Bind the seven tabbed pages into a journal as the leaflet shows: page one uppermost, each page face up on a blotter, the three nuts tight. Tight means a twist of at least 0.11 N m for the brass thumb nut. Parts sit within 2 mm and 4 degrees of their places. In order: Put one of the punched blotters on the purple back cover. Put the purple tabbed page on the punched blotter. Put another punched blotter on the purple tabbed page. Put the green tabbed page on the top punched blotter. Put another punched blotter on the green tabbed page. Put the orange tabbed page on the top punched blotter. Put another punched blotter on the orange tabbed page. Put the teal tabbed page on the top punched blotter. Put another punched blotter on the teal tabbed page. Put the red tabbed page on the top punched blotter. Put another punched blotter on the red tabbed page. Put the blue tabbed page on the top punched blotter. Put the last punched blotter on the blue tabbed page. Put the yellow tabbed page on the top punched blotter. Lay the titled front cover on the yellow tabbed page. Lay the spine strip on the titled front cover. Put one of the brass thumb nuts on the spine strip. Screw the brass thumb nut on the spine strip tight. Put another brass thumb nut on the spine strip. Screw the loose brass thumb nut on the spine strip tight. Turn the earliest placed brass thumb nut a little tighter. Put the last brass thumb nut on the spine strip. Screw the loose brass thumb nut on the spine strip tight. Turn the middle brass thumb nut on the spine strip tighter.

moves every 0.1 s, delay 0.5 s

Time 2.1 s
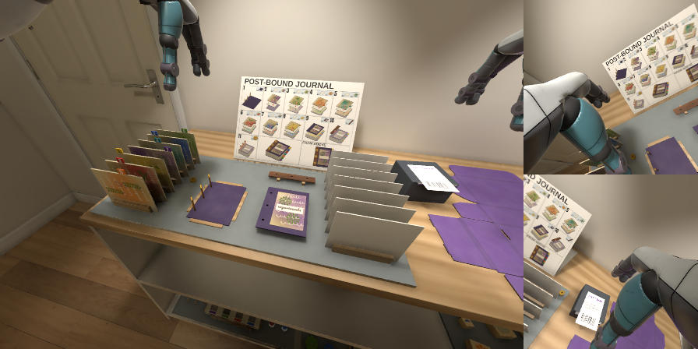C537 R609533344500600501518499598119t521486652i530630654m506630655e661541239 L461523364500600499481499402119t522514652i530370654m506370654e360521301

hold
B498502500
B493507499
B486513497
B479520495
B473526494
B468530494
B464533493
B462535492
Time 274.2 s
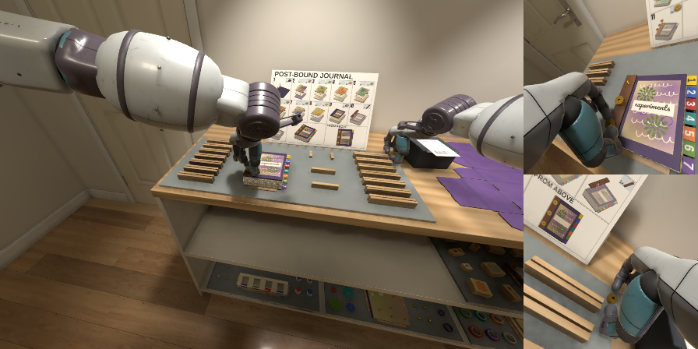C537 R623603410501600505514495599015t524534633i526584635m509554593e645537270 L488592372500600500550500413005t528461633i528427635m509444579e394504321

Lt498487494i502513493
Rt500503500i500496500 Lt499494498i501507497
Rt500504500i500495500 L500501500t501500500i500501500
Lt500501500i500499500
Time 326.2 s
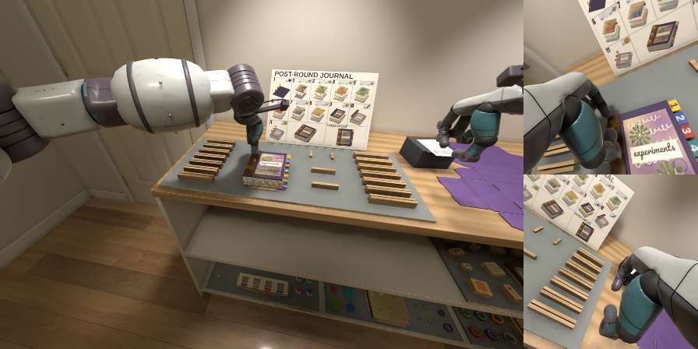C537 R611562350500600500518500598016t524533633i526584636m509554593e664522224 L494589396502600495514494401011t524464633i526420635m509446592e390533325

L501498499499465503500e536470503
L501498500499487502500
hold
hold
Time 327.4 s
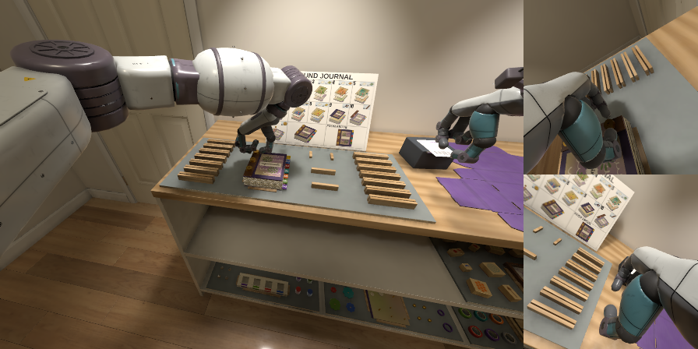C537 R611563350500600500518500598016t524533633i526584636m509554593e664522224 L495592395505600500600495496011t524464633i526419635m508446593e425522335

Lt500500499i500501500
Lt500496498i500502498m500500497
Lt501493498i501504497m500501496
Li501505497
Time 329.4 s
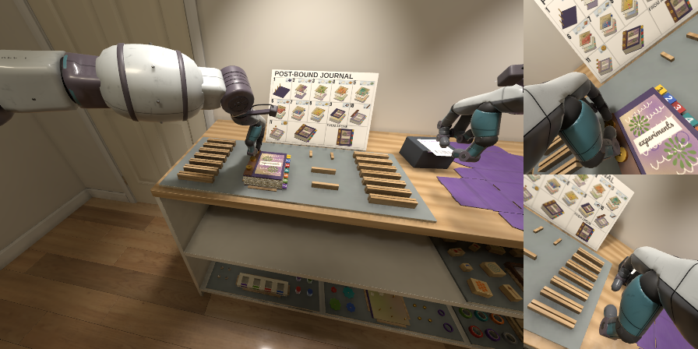C537 R611562350500600500518500598016t524533633i526584636m509554593e664522224 L494591397497600496468495405004t524460633i527427635m509445579e386519320

L502501501499538500500e514549512
L502501500499540500500e522555514
L502501500499536500500e526546513
L501501500499521500500
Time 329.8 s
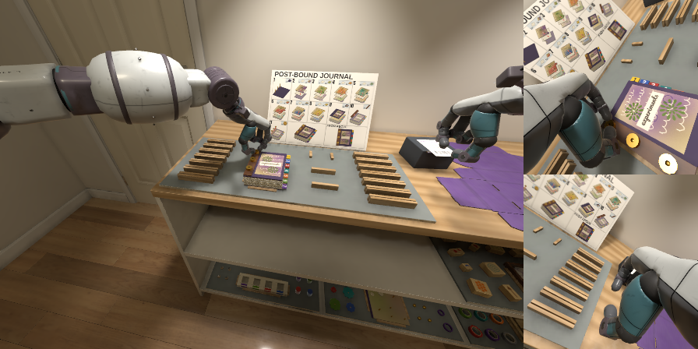C537 R611562350500600500518499598016t524533633i526584636m509554593e664522224 L495591397496600498424495435004t524460633i527427635m509445579e382525319

hold
hold
hold
Lt500495498i500504499m500499500
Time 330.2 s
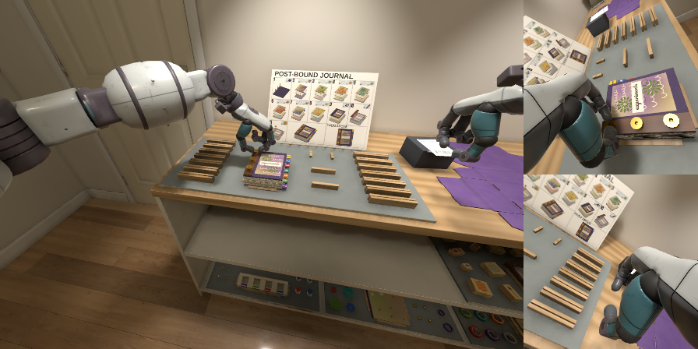C537 R611562350500600500518500598016t524533633i526584636m509554593e664522224 L496591397495600501401495484004t524460633i527427635m509445579e387542323

L500499500499497500500t500499500i500501500m500499500
L500498501499483500500t500501500i500499500m500501500e489492495
L499497501500468500500m500501500
L498496500501461500500t500501500i500498500
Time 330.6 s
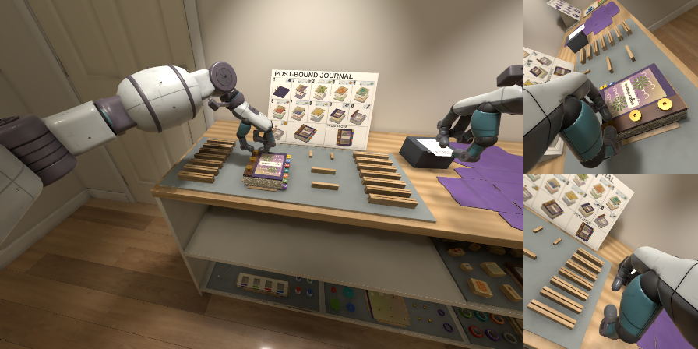C537 R611562350500600500518499598016t524533633i526584636m509554593e664522224 L496591397496600501400496503004t525460633i527427635m509445579e391548325

L498497499501461499500t500503500i499495500m500500503e480484489
L499498499501462499500t500504500i499494500m500500507
L500499499501462499500t500502500m500502509e492480495
L499500499500462500500m499501509
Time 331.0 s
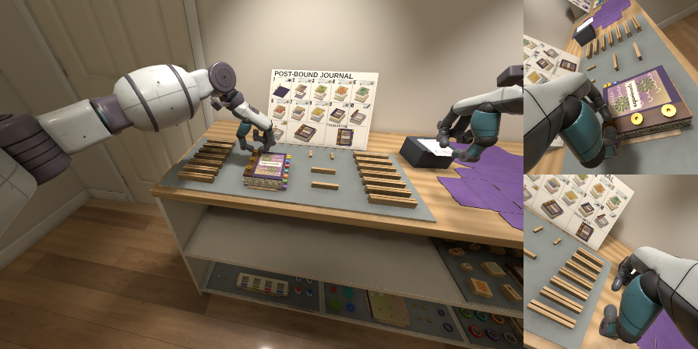C537 R611562350500600500518500598016t524533633i526584636m509554593e664522224 L496590397495600499401495486005t524461633i527427635m509445579e389547324

L499499499501461500500i500499500m499500507e503484501
L499499499501459500500
L499498499501457500500m500499502
L499500498500454501500e526492514
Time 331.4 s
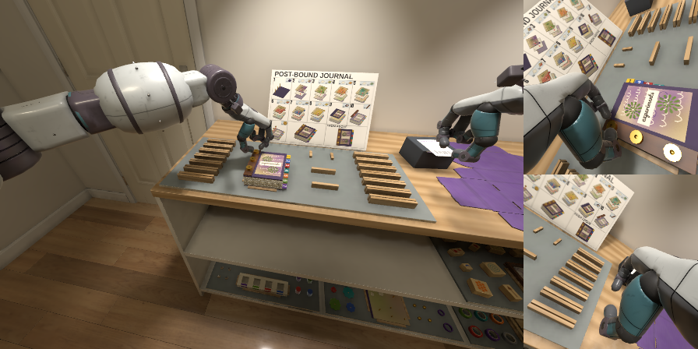C537 R611562350500600500518500598016t524533633i526584636m509554593e664522224 L495590397496600497423495436010t524464633i526422635m509446584e382541320

L501501498500449501500
L501501499500445501500e543492520
L501501498500444502500
L501501498500444502500e552489519
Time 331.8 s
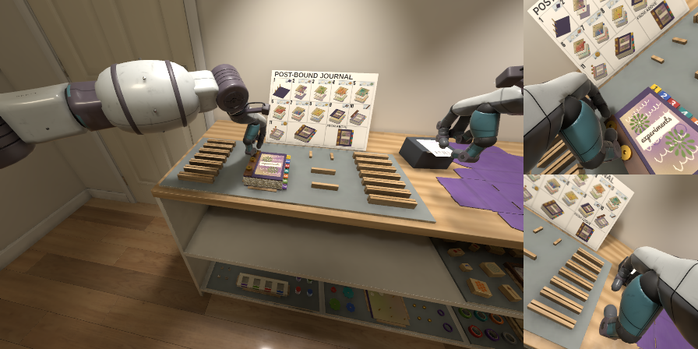C537 R611562350500600500518499598016t524533633i526584636m509554593e664522224 L495590397499600495471495404011t524464633i526420635m508446592e382535321

L502504498499444502500e557472516
L502502499499443502500e559456511
Re500500500 L502500498499443503500e559453506
L501500498499447502500e554460502
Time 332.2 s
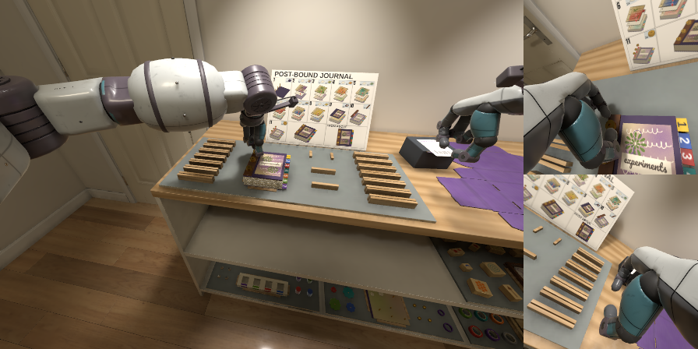C537 R611562350500600500518500598016t524533633i526584636m509554593e664522224 L494590396504600495543494410011t524464633i526420635m508446592e394533327

L501499500499466502500e536476500
Lm500500501
L499499500499498501500
hold
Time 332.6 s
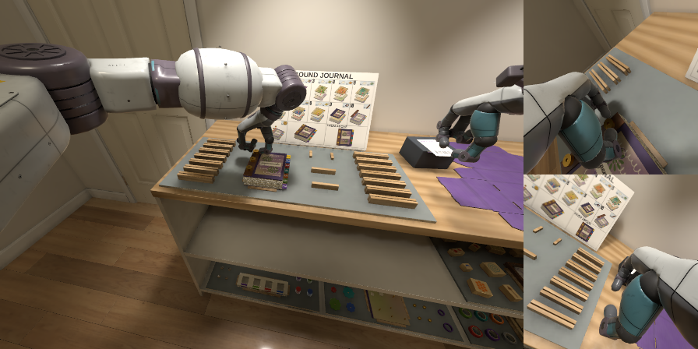C537 R611562350500600500518500598016t524533633i526584636m509554593e664522224 L495592395506600499595493470011t524464633i526420635m508446592e415523333

L500500500500500500500t500499500i500501500
L501500500t500495500i501505500
hold
Li501505500
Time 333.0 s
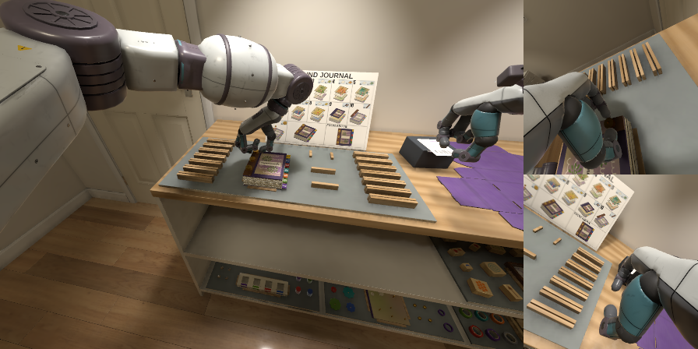C537 R611562350500600500518500598016t524533633i526584636m509554593e664522224 L495591395505600500599495510011t524464633i526420635m508446593e430512333

Lt500498500i500502500
Lt500500499i500502499m500500499
Lt501496497i501506497m500500497
Lt501491495i502510495m500501496
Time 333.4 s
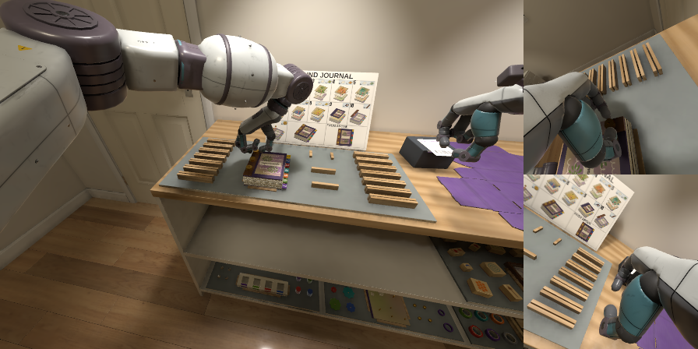C537 R611562350500600500518500598016t524533633i526584636m509554593e664522224 L495591395505600500599495510007t524461633i527423635m508446593e430512333

L500500500500504500500t501490496i502510495m500500496e500495499
L500500501500523500500t501489496i502512495m500500496e493478493
L499500502500543500500m500500496e478473489
L499500502500554500500m500500496
L499500503500556500500i502512494m500500496
L500500503500556499500m500500496
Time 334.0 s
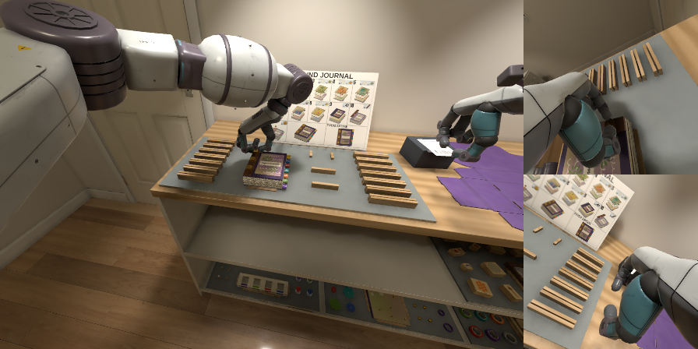C537 R611562350500600500518500598016t524533633i526584636m509554593e664522224 L495591395505600500599495510003t525459632i527426635m508446590e430512333

L500500503500556499500e447503485
L501500504501556499500m500500497e448504483
L501500504501555498500e451509483
L502500503500551498500m500499498e458512485
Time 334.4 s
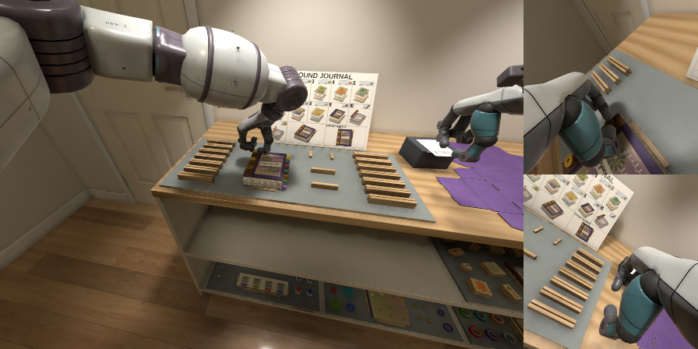C537 R611562350500600501518499598016t524533633i526584636m509554593e664522224 L494591396503600497587496450002t524458633i527425636m508446585e422505330

L502500503500546499500
L502500502500542499500m500498498
L502500502500537498500e481515494
L503500502499534498500
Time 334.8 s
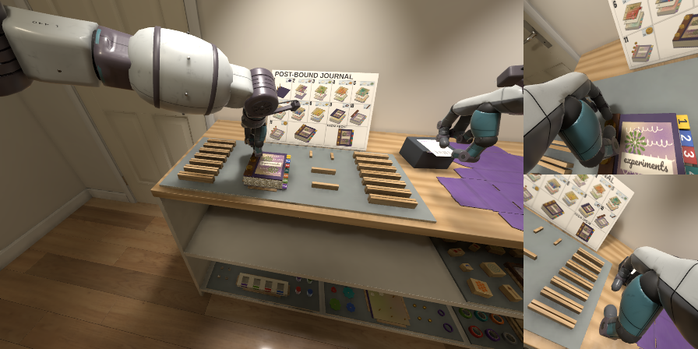C537 R611562350500600501518499598016t524533633i526584636m509554593e664522224 L494591397499600495523496403003t523459633i528426636m508446581e402505324

L503500501499534499500
L503500501499534499500
Re500500500 L503500501499533499500e498534506
L503500501499533499500e503546510
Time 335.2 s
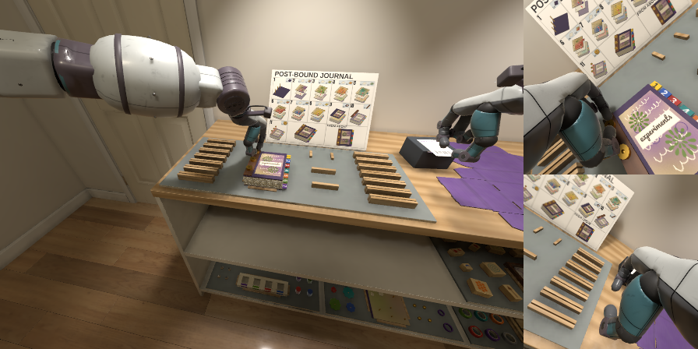C537 R611562350500600500518499598016t524533633i526584636m509554593e664522224 L494591397496600496458495409004t524459633i528426636m508444579e387510319

L503501500499536500500e509554512
L503501500499539500500e519556515
L503501499498537500500e527550516
L502501499498523500500
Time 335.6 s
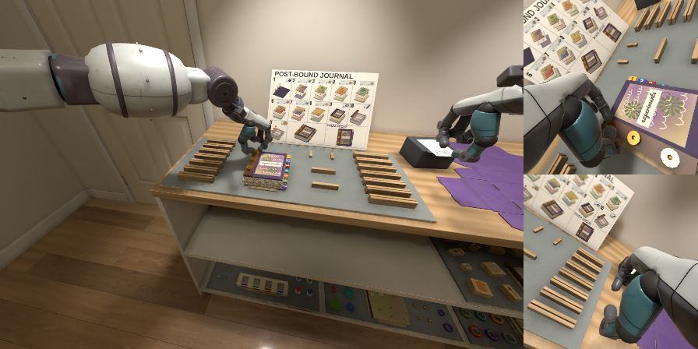C537 R611562350500600500518499598016t524533633i526584636m509554593e664522224 L495591397495600498420495440004t524459633i528426636m508444578e383518318

L502501499498509500500
hold
hold
L501500500t501492497i501508496
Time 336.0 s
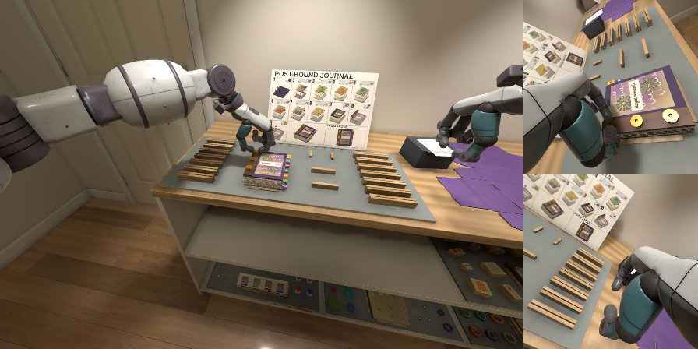C537 R611562350500600500518499598016t524533633i526584636m509554593e664522224 L496591397495600501401495489004t525460633i528427636m508444578e386538323

L501499500499498500500t500498499i500502499
L500497500499493499500t500501500i500499500
L500494500500485498500
L499493499500474497500t500501500i500498500
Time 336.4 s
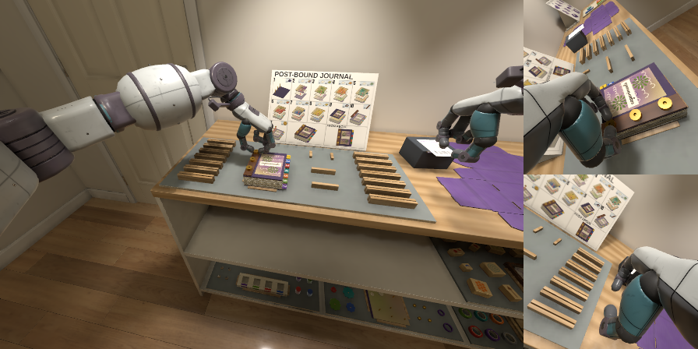C537 R611562350500600500518500598016t524533633i526584636m509554593e664522224 L496591398496600501400496503004t525460633i528427636m508444578e391545325

L498492499500465497500t500502500i500497500m500500501
L498494499500462497500t500504500i499495500m500501505e477485487
L499497498501463498500t499505500i498494500m500502509e483483490
L500499498501463499500t499503500m500502509e489490493
L500499499501463500500m500501508
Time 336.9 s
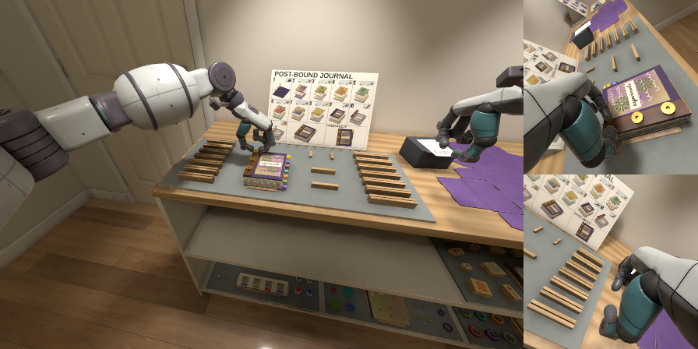C537 R611562350500600500518500598016t524533633i526584636m509554593e664522224 L496590398496600500400496493005t525461633i528426635m508444578e388545324

L500500499501462500500m500500506
L500500499501461500500
L500500498501458501500
L500500498501454501500e527490515
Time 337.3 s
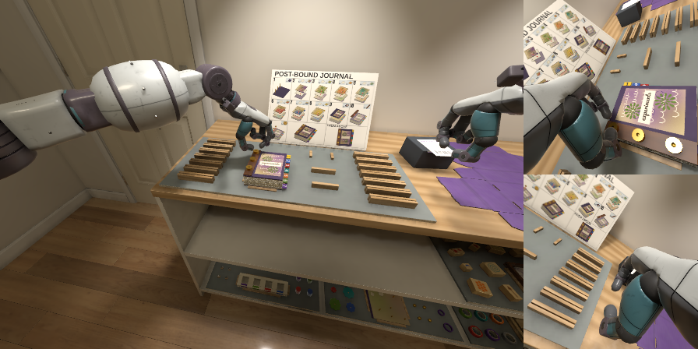C537 R611562350500600500518500598016t524533633i526584636m509554593e664522224 L495588397500600499417499444010t525464633i527421635m508445583e380539319

L500500499500449501500
L500499499500445501500m500500501e545492522
L500501498500443502500
L500501498500442503500e559485522
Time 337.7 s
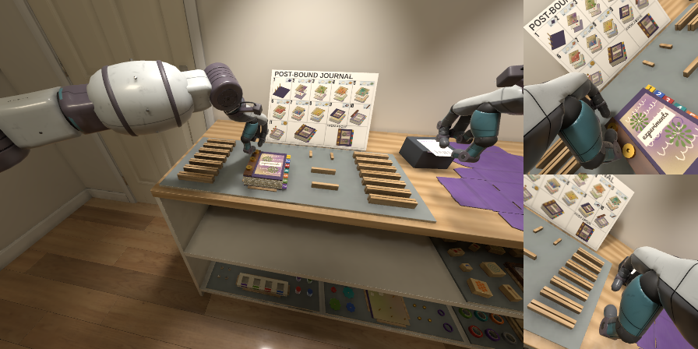C537 R611562350500600500518500598016t524533633i526584636m509554593e664522224 L495588397501600499458499409012t524465633i526419635m508446592e380537319

L501502498499444503500e560466517
L501501499499448503500e557457511
L501503499500455503500e552462507
Re500501500 L500507499500461502500e545469504
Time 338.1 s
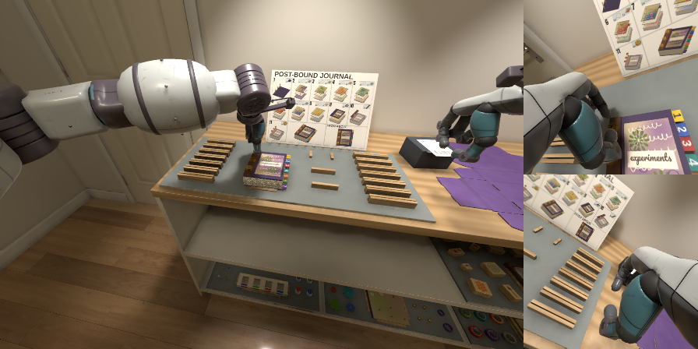C537 R611562350500600500518500598016t524533633i526584636m509554593e664522224 L495588396502600499528499404012t524465633i526419635m508446592e393535326

L500509500499468502500e537477501
L500506500499475501500e529485501
L501504500499484501500e520490500
L500501500499492501500
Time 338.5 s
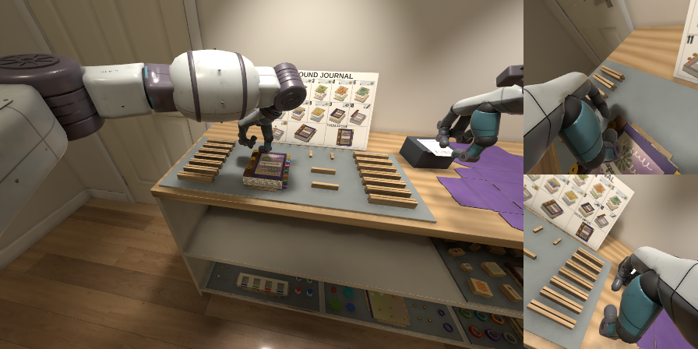C537 R611562350500600500518500598016t524533633i526584636m509554593e664522224 L495589395501600500588499453012t524465633i526419635m508446593e415524333

L500499500500498500500
L499502499500500500500
L500500500
hold
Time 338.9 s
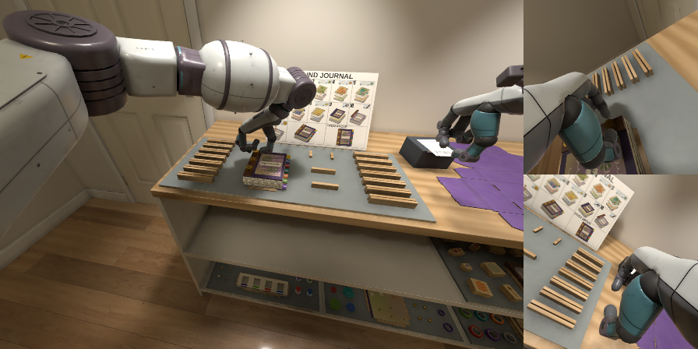C537 R611562350500600500518500598016t524533633i526584636m509554593e664522224 L495592395500600500600500498012t524465633i526419635m508446593e430514334

hold
L500499500
hold
hold
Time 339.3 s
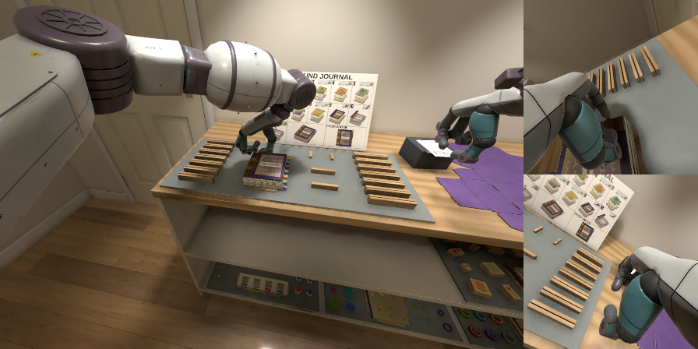C537 R611563350500600500518500598016t524533633i526584636m509554593e664522224 L495593395499600500600501505012t524465633i526419635m508446593e432514334

hold
L499500500t500497500i500504500
L498500500t500495500i501505500e500496499
L498500500i501505500e503490498
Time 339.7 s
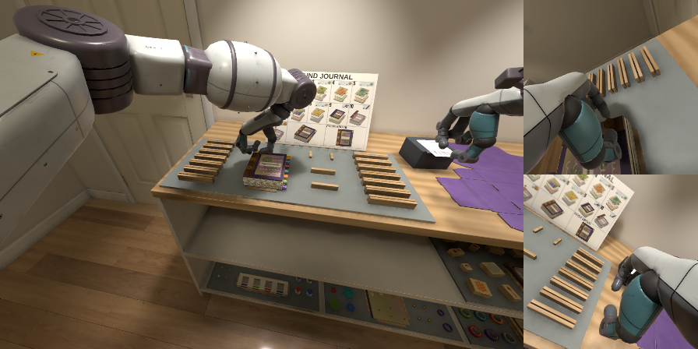C537 R611563350500600500518500598016t524533633i526584636m509554593e664522224 L495593395499600500600501505012t524465633i526419635m508446593e432514334

Lt500502500i501505500e504490498
Li500505500
Li500505500
Lt500498499i500502498m500500499
Lt501491497i501506496m500500497
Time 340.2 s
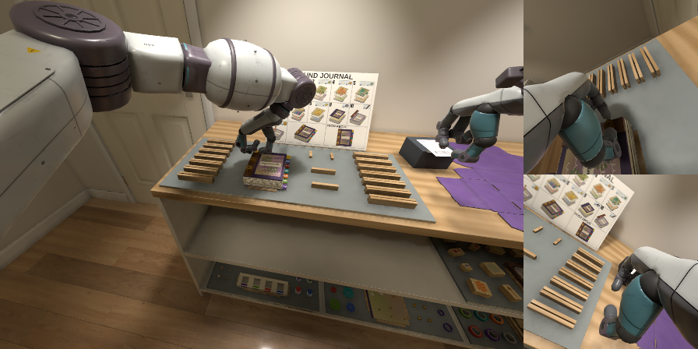C537 R611562350500600500518500598016t524533633i526584636m509554593e664522224 L494592395499600500600501505008t524463633i526423636m508446593e432513334

Lt501486495i502511493m500501496
Lm500500496
Lt502487495i503514493m500500496
L500500499m500500496
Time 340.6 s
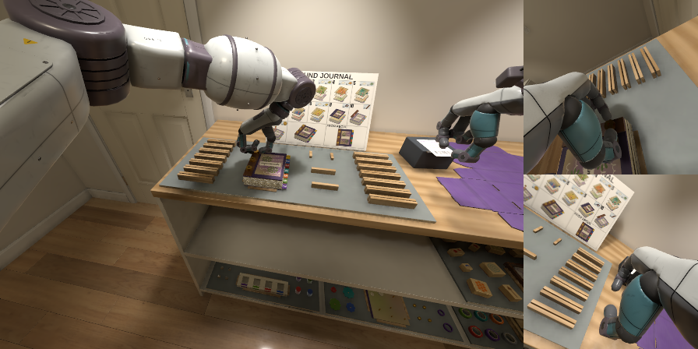C537 R611562350500600500518500598016t524533633i526584636m509554593e664522224 L494592395499600500600501505008t524465633i527427636m508446593e433510333

L500500499500507500500t502487495m500500496
L499500500500518500500m500500496e489490496
L498500501500527500500
L498500501500530500500m500500496
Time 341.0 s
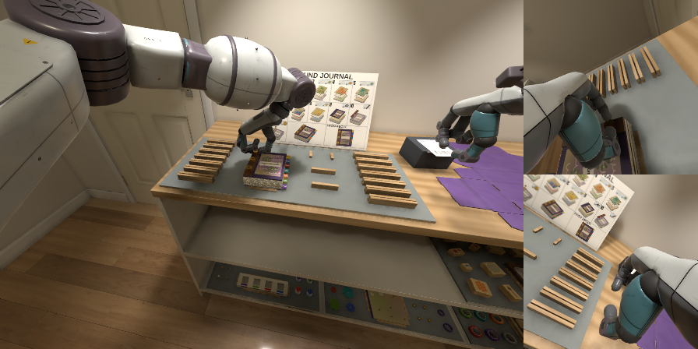C537 R611562350500600500518500598016t524533633i526584636m509554593e664522224 L494592395499600500600501505004t524461632i527427635m509446589e433510333

L498500501500530500500
L498500501500530500500
L498500501500530499500m500499498
L498500501501530499500
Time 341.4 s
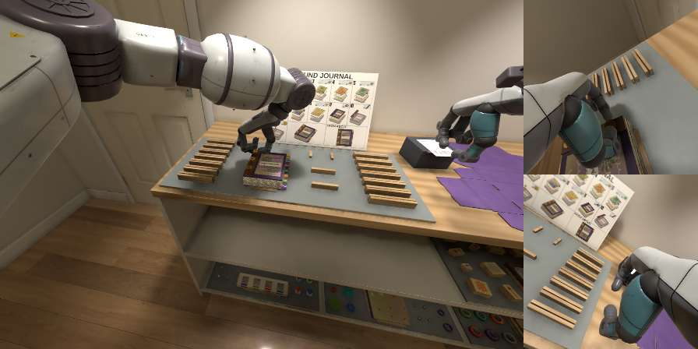C537 R611562350500600500518500598016t524533633i526584636m509554593e664522224 L494592395499600500599501488003t525461633i528428635m509446583e431509332

L499500501501530499500
L499499501500530499500
L500499501500530499500e469498489
L500499501500530499500
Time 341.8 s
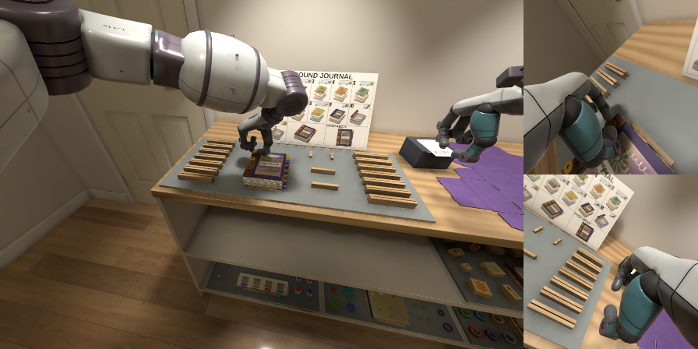C537 R611562350500600500518500598016t524533633i526584636m509554593e664522224 L493592396498600500585501447003t525461633i528428635m509446580e421505330

L500499501501524499500
L499499501501512499500
hold
hold
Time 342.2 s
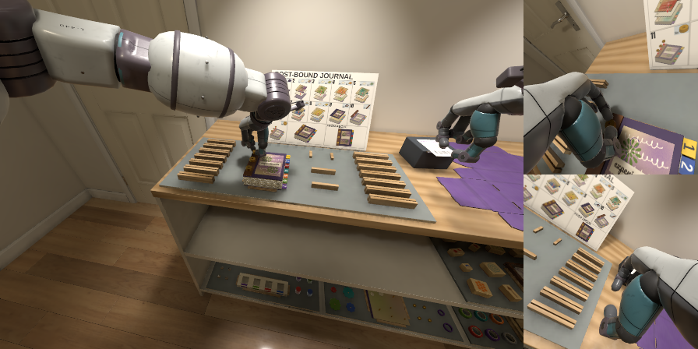C537 R611562350500600500518500598016t524533633i526584636m509554593e664522224 L493592396499600500554501416004t526461633i528428635m509445579e409505327

L500499500500501500500t500490496i501511495m500499500
Lt500497498i500504498
L500500500500502500500t500501500i500499500m500501500
L500500500500503500500m500501500
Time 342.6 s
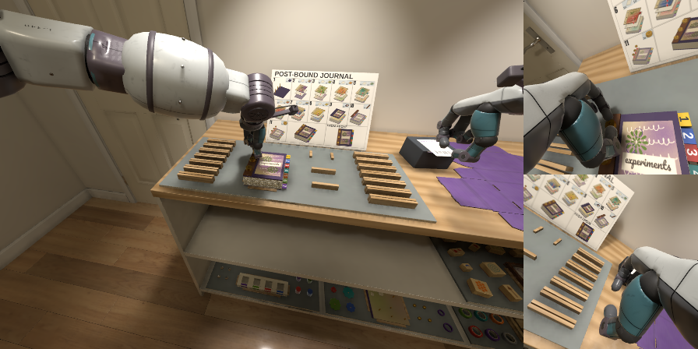C537 R611562350500600500518500598016t524533633i526584636m509554593e664522224 L493592396499600501530501405004t526461633i528428636m509445579e400506323

L500500500500505500500t500501500
Lt500501500i500499500
L500500500500492499500t500503500i500497499e508496502
L501499499499477499500t499507502i499492499m500500504
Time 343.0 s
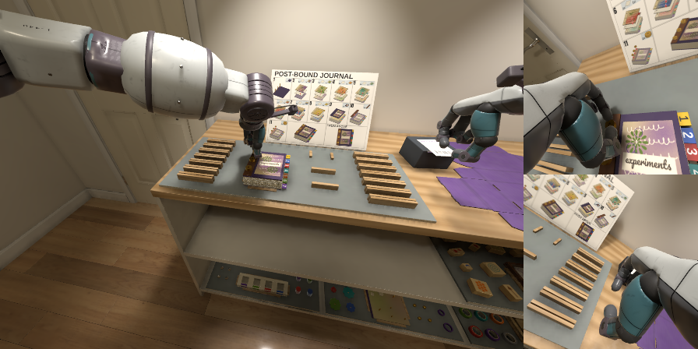C537 R611562350500600500518500598016t524533633i526584636m509554593e664522224 L493592396499600501529501404005t526461633i528428636m509444579e399506323

L502499498499461500500t499506500m500500507e540497514
L502500498499449501500t498501500i498495500m500499509e553499517
L503500498500443501500t499497499i499499500m500500508
L503501498500442501500i499500500m500500507e554511516
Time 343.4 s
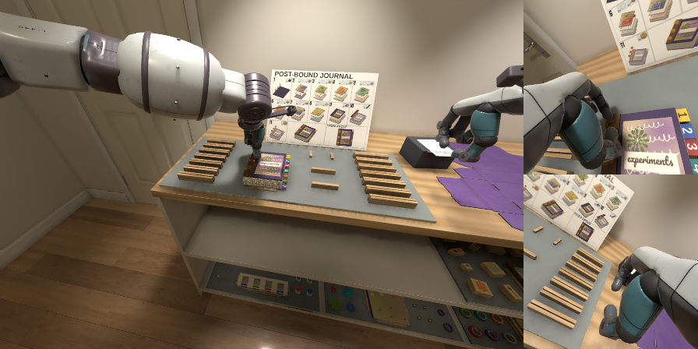C537 R611562350500600500518500598016t524533633i526584636m509554593e664522224 L493592397499600501525501403007t526463633i528426636m509445579e398506323

L502503499499445502500t500497500e550513513
L501502499499453502500e547503508
L501502499499471502500t500499500m500500501
hold
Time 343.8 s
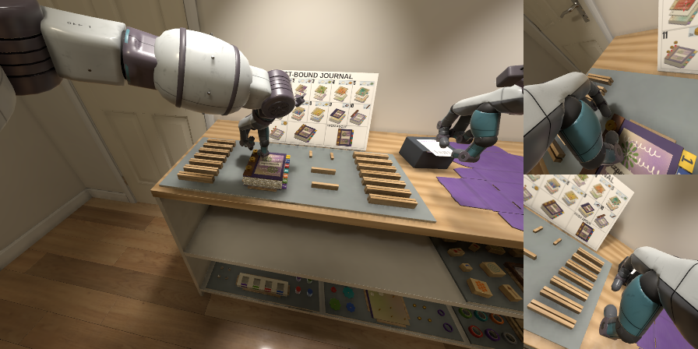C537 R611562350500600500518500598016t524533633i526584636m509554593e664522224 L493591396501600500575500434016t524468634i527418635m509445587e411505327

hold
L499500500500499500500
hold
hold
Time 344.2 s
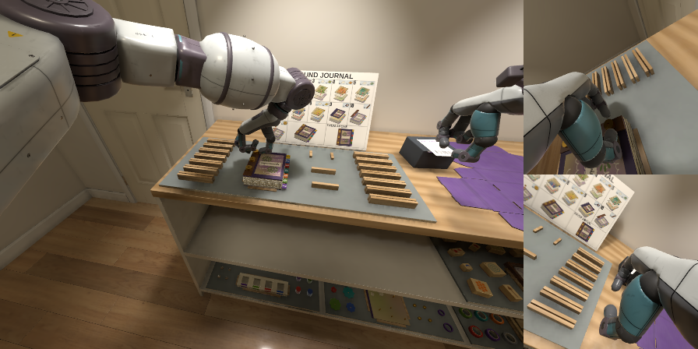C537 R611562350500600500518500598016t524533633i526584636m509554593e664521224 L494592395500600501600500501012t524465634i526418635m509446592e430508332

L500500500
hold
L499500499
hold
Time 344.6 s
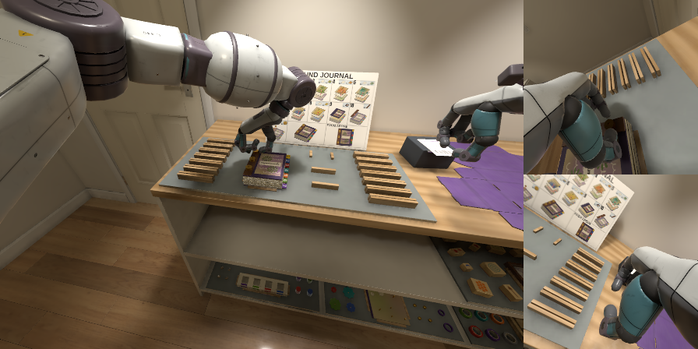C537 R611561350500600500518499598016t524533633i526584636m509554593e664522224 L494592395500600500600500505012t524465633i526418635m509446593e434508333

L499500500
hold
hold
hold
Lt500497500i500503500
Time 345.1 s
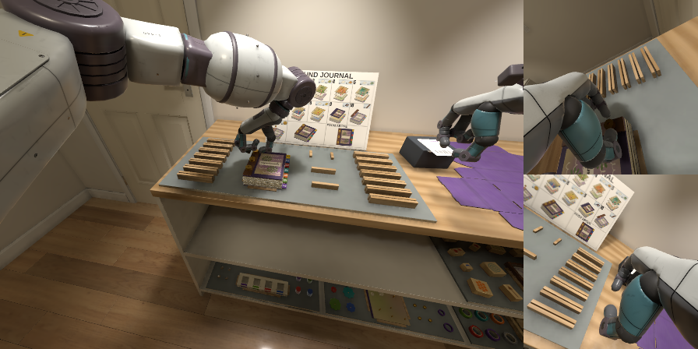C537 R611561350500600500518500598016t524533633i526584636m509554593e664522224 L494592395499600500600501506012t524465633i526418635m509446593e433508333

Lt500496500i500505500
L501500501t500501500
Li501505500
Li501505500
Li501505500
Lt500499500i500500499
L500500500t500495498i500502498m500500499
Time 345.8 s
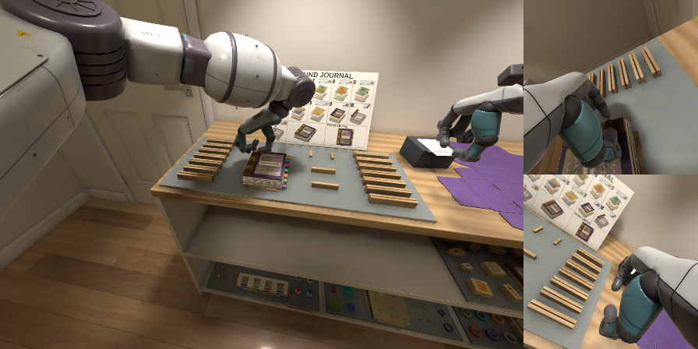C537 R611562350500600500518500598016t524533633i526584636m509554593e664522224 L494592395499600500600501506010t524463634i526421635m509446593e433508333

Lt501491496i501507496m500500496
Lt501488495i502511495
L500500500500504500500m500500496e499496499
L500500500500511500500t501488496i502512495m500500496e494492497
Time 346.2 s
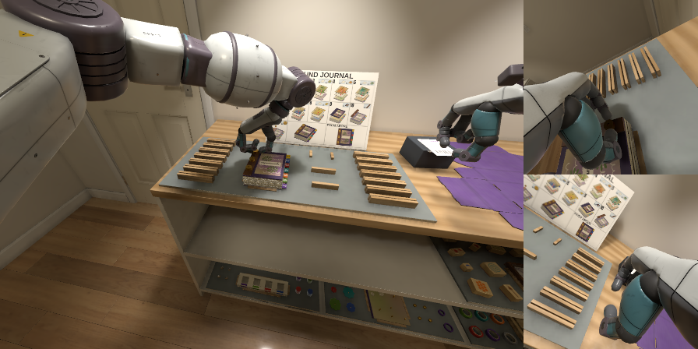C537 R611561350500600500518500598016t524533633i526584636m509554593e664522224 L494592395499600500600501506009t524465634i527426636m509446593e433508333

L499500500500517500500m500500496
L499500500500518500500t501487495i502513494m500500496
L499500499500518500500t501486494i503513493m500500496
L499500499500519500500m500500496
